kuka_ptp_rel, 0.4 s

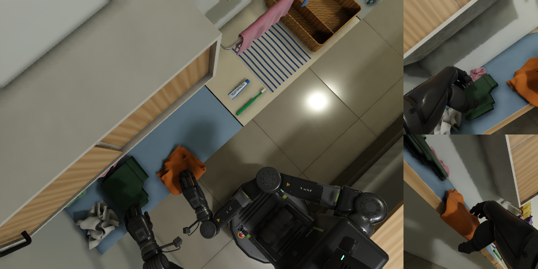R joints 74 -22 -98 63 -6 -106 83, 549 143 12, 55 -43 -72, 79 -1 61, 85, tips 15 -4 124, 22 97 125, 4 97 125, -13 97 122, -28 98 106. L joints 37 34 8 106 48 -71 -4, 598 344 124, 44 -17 -88, -87 16 -47, 34, tips 14 -22 124, 21 -71 125, 4 -71 126, -13 -72 121, -28 -74 109. Torso joints 185. Base. Camera 551 66 1179, 8 -9 -99, -71 -70 0

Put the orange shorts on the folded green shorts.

R: PTP_REL {A1 -1.49, A2 -0.34, A3 2.36, A4 -4.35, A5 -4.14, A6 3.81, A7 -0.95}
R: GRIP(87.6)
R: SET_thumb({thumb_x -0.1, thumb_y -1.1, thumb_z 0.0})
R: SET_index({index_x 0.0, index_y 1.1, index_z 0.0})
R: SET_middle({middle_x 0.0, middle_y 1.0, middle_z 0.0})
R: SET_ring({ring_x 0.5, ring_y 1.0, ring_z 0.0})
L: PTP_REL {A1 0.05, A2 0.01, A3 0.01, A4 0.02, A5 0.01, A6 -0.05, A7 0.02}
L: GRIP(34.0)
